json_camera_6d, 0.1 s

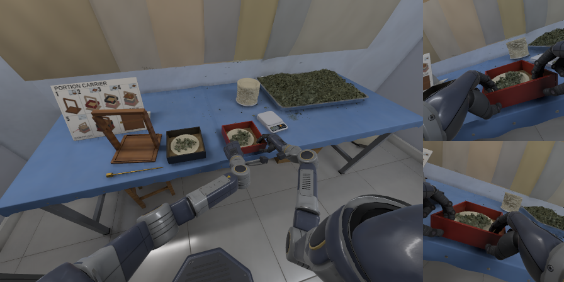R 256 25 779, -46 28 84, -11 -96 26, 28, tips 15 25 125, 24 68 125, 6 68 125, -10 40 66, -21 39 59. L 133 48 758, 24 15 96, 32 92 -22, 28, tips 15 -26 124, 23 -68 125, 6 -68 125, -10 -40 66, -21 -39 59. Base. Head -12 47. Camera 1383, 0 -68 -73
{"right": {"position": [0.256, 0.025, 0.779], "rotation": [-0.879, -0.030, -0.476, -0.109, -0.959, 0.261], "gripper": 0.028, "thumb": [0.015, 0.025, 0.125], "index": [0.024, 0.068, 0.125], "middle": [0.006, 0.068, 0.125], "ring": [-0.010, 0.040, 0.066], "little": [-0.021, 0.039, 0.059]}, "left": {"position": [0.133, 0.048, 0.758], "rotation": [0.916, -0.362, -0.175, 0.321, 0.920, -0.224], "gripper": 0.028, "thumb": [0.015, -0.026, 0.124], "index": [0.023, -0.068, 0.125], "middle": [0.006, -0.068, 0.125], "ring": [-0.010, -0.040, 0.066], "little": [-0.021, -0.039, 0.059]}, "base": [0.000, 0.000, 0.000], "head": [-0.209, 0.819]}

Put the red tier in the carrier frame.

{"right": {"position": [0.256, 0.025, 0.779], "rotation": [-0.879, -0.030, -0.476, -0.109, -0.959, 0.262], "gripper": 0.020, "thumb": [0.015, 0.031, 0.125], "index": [0.024, 0.063, 0.125], "middle": [0.006, 0.063, 0.125], "ring": [-0.010, 0.040, 0.066], "little": [-0.021, 0.039, 0.059]}, "left": {"position": [0.132, 0.048, 0.758], "rotation": [0.916, -0.362, -0.175, 0.321, 0.920, -0.224], "gripper": 0.022, "thumb": [0.015, -0.031, 0.124], "index": [0.023, -0.065, 0.125], "middle": [0.006, -0.064, 0.125], "ring": [-0.010, -0.040, 0.066], "little": [-0.022, -0.040, 0.059]}, "base": [0.000, 0.000, 0.000], "head": [-0.208, 0.819]}
